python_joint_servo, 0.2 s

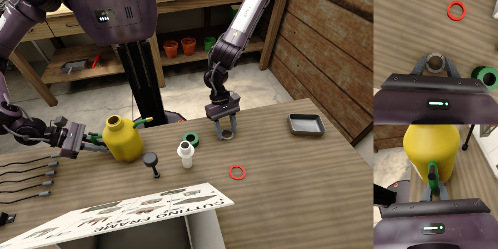R joints 33 54 -47 95 -61 17 -155, 458 -127 824, 3 79 -61, 100 -3 0, 16. L joints 92 69 -124 116 -39 -37 -43, 479 314 798, 49 11 -87, 22 -98 0, 50. Torso joints 698. Base. Camera 891 125 1375, -64 7 -76, 18 98 -6
right.servo_j([0.568, 0.944, -0.814, 1.650, -1.064, 0.296, -2.698])
right.gripper.move(0.016)
left.servo_j([1.601, 1.204, -2.162, 2.020, -0.687, -0.638, -0.757])
left.gripper.move(0.050)
torso.move(0.698)
base.move(0.000, 0.000, 0.000)

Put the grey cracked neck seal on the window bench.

right.servo_j([0.568, 0.945, -0.814, 1.652, -1.062, 0.295, -2.699])
right.gripper.move(0.000)
left.servo_j([1.590, 1.198, -2.165, 2.012, -0.671, -0.641, -0.762])
left.gripper.move(0.040)
